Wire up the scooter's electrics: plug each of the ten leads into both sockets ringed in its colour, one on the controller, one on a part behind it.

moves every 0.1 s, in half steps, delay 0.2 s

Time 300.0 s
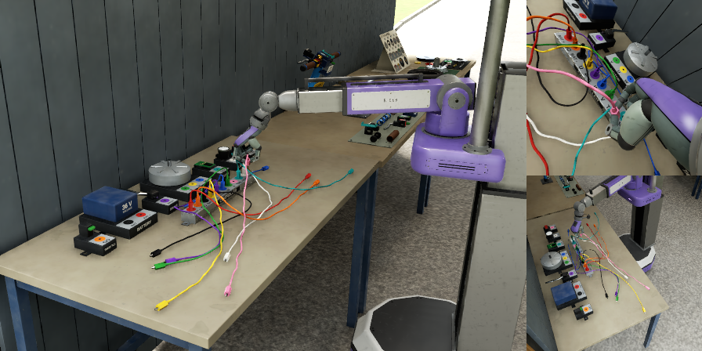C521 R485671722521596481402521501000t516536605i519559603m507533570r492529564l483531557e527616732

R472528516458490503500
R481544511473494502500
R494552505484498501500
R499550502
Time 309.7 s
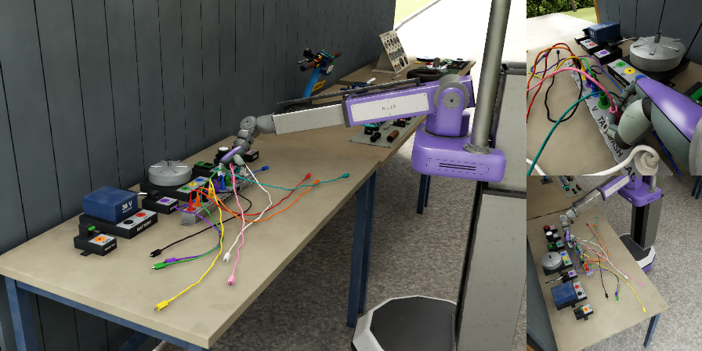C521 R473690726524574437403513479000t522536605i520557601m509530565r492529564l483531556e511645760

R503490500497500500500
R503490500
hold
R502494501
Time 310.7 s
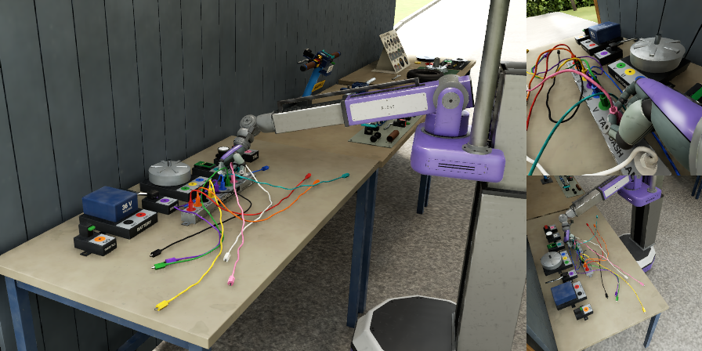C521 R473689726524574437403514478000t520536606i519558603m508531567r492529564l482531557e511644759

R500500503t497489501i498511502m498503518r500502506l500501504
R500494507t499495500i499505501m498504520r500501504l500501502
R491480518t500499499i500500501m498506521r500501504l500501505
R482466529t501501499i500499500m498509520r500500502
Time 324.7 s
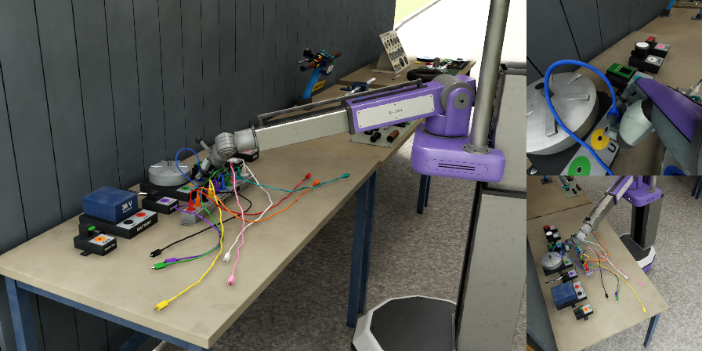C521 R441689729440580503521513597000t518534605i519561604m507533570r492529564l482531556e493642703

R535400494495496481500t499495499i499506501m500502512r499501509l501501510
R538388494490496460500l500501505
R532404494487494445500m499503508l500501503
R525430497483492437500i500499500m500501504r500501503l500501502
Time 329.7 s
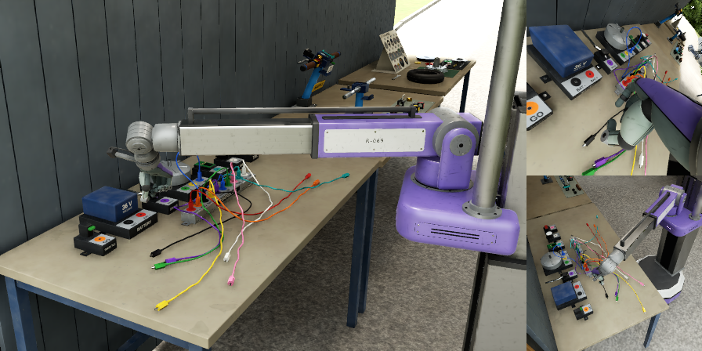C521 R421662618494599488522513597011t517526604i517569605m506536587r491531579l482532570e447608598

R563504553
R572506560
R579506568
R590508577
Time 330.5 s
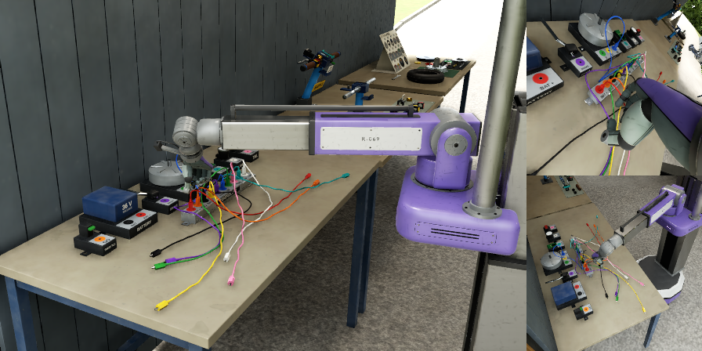C521 R449665643493599488522513597011t517526604i517569605m506536587r491531579l482532570e475611619

R606510592503494492500
R605510590506490489500
R607510590508488486500
R606510589508486483500
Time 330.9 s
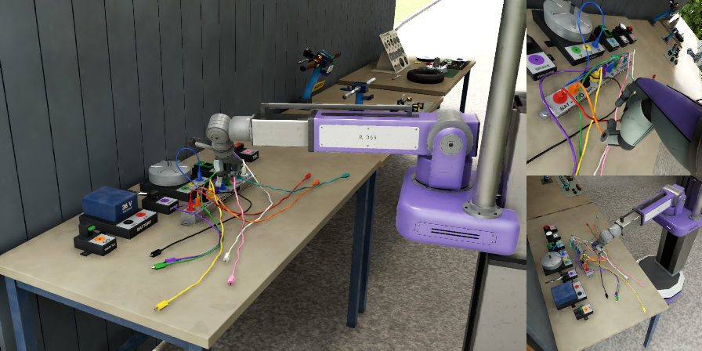C521 R470668663496599489520512597011t517526604i517569605m506536587r491531579l482532570e495613635

R605510590509482482500
R606510592511478479500
R605510590512478474500
R606512592512476474500
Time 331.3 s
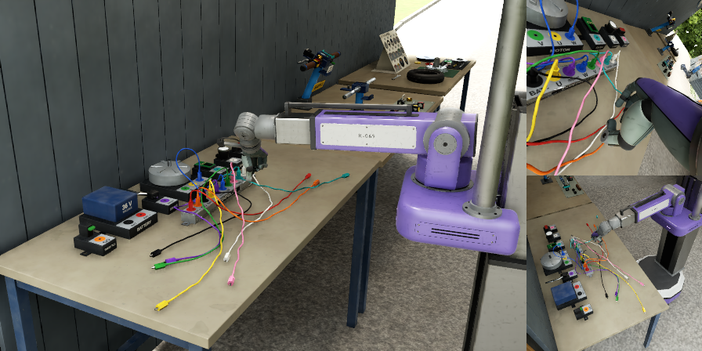C521 R492670682508600494510505599011t517526604i517569605m506536587r491531579l482532570e513616648

R603510592512476474500
R606510592514476475500
R605510590514476475500
R605510590514476475500
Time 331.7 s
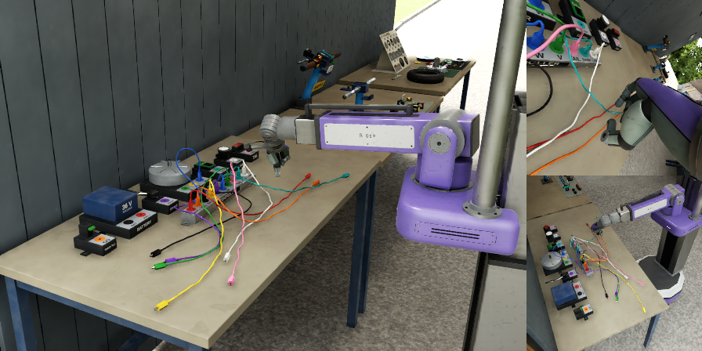C521 R515672702525597505493497600011t517526604i517569605m506536587r491531579l482532570e529620660

R605512590514476473500
R602512591512476474500
R603512592512474474500
R601510588514474475500
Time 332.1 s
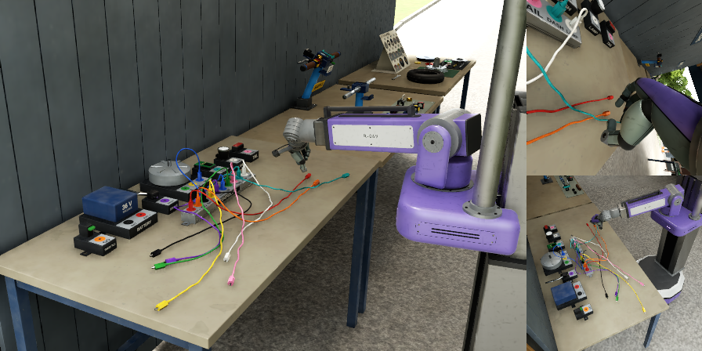C521 R536674722540590519475491596011t517526604i517569605m506536587r491531579l482532570e545625670

R595510583514476475500
R587508577514476475500
R579508571514476475500
R569508561513476477500
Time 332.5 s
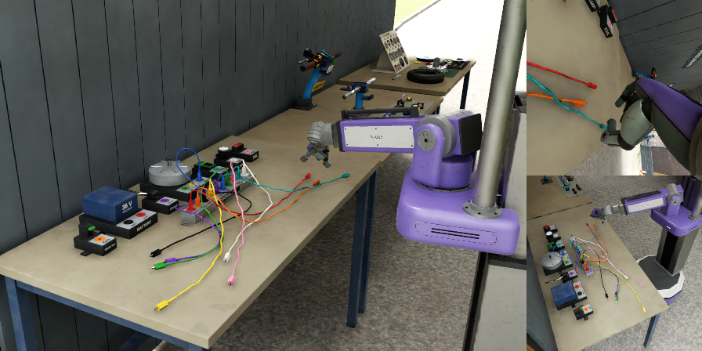C521 R557677741550580534456489589011t517526604i517569605m506536587r491531579l482532570e562631681

R560508554511478479500
R550506546509482482500
R542504537507486485500
R532506530507490488500
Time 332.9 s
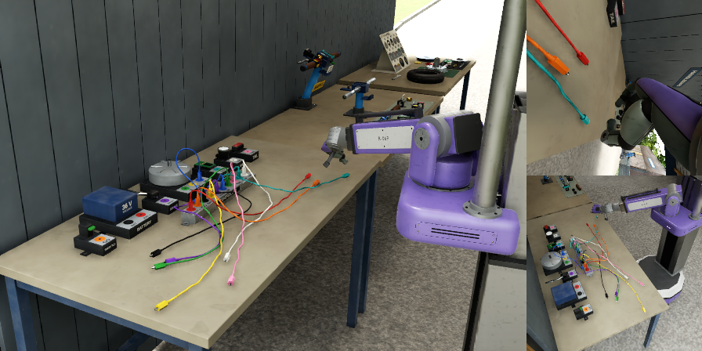C521 R572678755555568549441491580011t517526604i517569605m506536587r491531579l482532570e575636689

R524506521505492491500
R515512514504494495500
R508516506502496497500
R503516502
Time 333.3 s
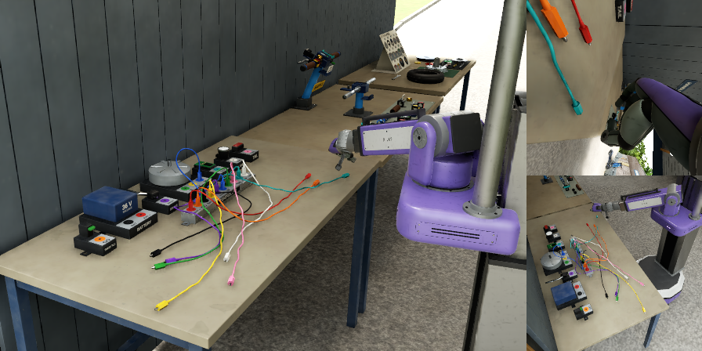C521 R580679762557560556433493574011t517526604i517569605m506536587r491531579l482532570e581640693

R502510501
R500504500
hold
hold
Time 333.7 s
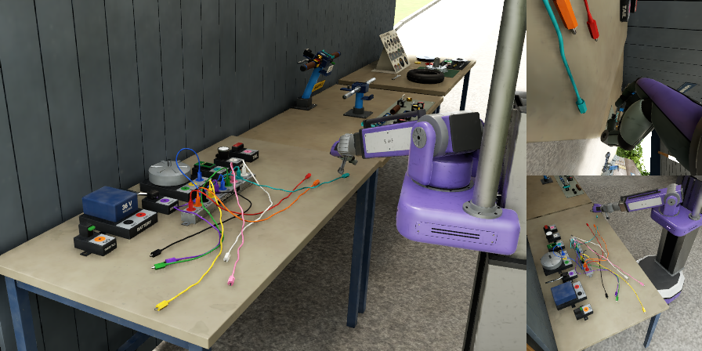C521 R581682764556559558432493573011t517526604i517569605m506536587r491531579l482532570e582643694

hold
hold
hold
R498500499
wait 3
R501510498t500504500i500497500
R501520498t500503499i500497499m500500499r500500499
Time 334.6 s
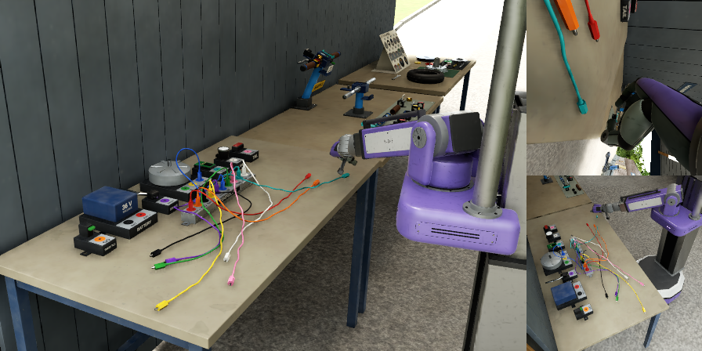C521 R580682763556559558432493573011t517526604i517569605m506536587r491531579l482532570e582643694

R500532500t501510496i502490495m500499497r500499496l501499498
R500538500t500501500i500499500m499500500r500500499l500500501
R500544497t500503499i500496499m499500500r500500499l501500500
R500544497t500497502i499503503m500501502r500500501l500501502
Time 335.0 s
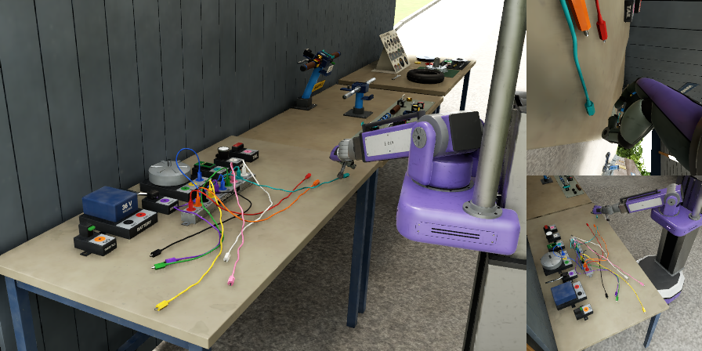C521 R581688763556559558432493573001t518533602i519562602m506536585r491531577l482532569e582646694

R500540500
R501536498l500500501
R501526498
R501516498i500501500
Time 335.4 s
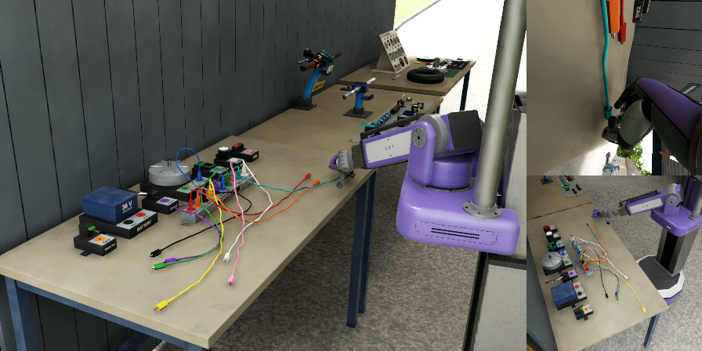C521 R580696763556559558432493573005t518531604i518564605m506536587r491531578l482532570e582654694

R500508500
hold
Rt503498502
hold
Rt503500502i500498500
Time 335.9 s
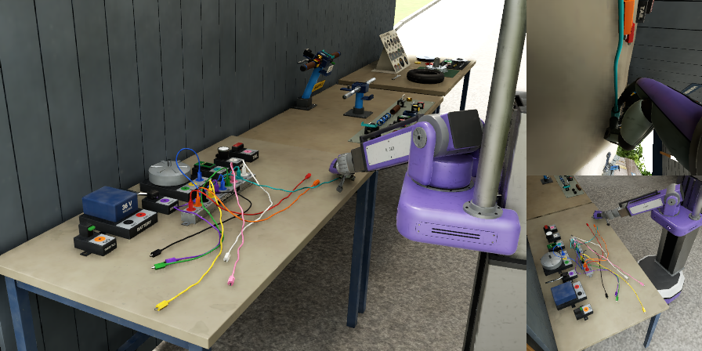C521 R581699763556559558432493573005t515531603i518565605m506537587r491531579l482532571e581657695

Rt502504501i501495499
hold
Ri501495499
R502504501i501495499
Rt502502501i501495499
R502504501500502500500t502498500i500499499
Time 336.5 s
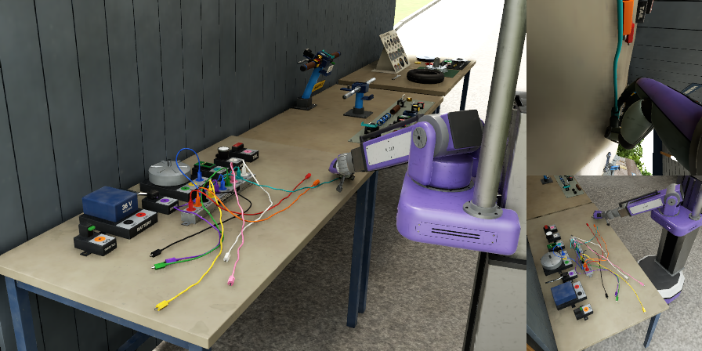C521 R580699763556559558432493573001t515534604i518564605m506537587r491531579l482532571e581657695

Rt502501499i501496498m500499498r500500498l501500499
Rt502504498i501494497m500498496r500499496l501499496
Rt503506498i502493497m500498496l502499496
Ri501493497m500498496r500499496l502499496
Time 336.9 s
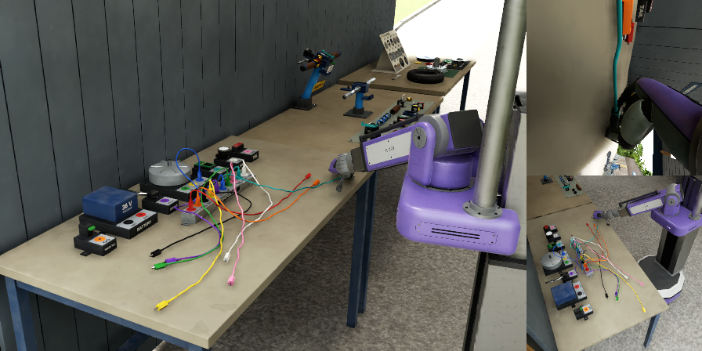C521 R580699763557559558433493574001t515534603i518563605m506536586r491531578l482532570e581657695

Rt502506498i501492497m500498496r500499496l502500496
Rm500498496r500499496l501499496
R500502500m500499496r500499496l501499496
R500500500m500499496r500499496l501499496
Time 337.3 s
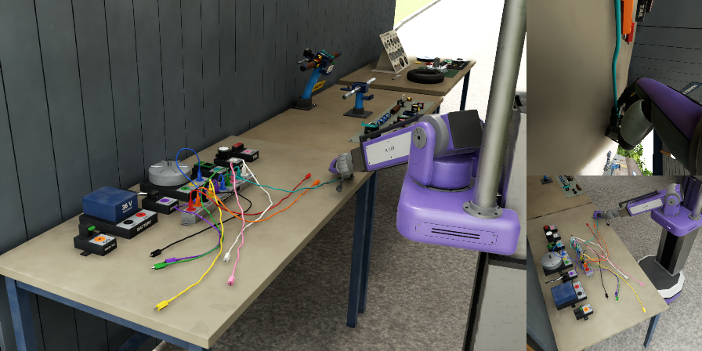C521 R581699763557559558433493574000t516535603i518562604m506534581r492530574l483531565e581657695

R501490498m500499496r500499496
R501480498t502506497m500499496r500499496
R501472498t502506497i501495497m500499496r500499496l500501499
R500472497t501503498i501497499m500500497r500500496
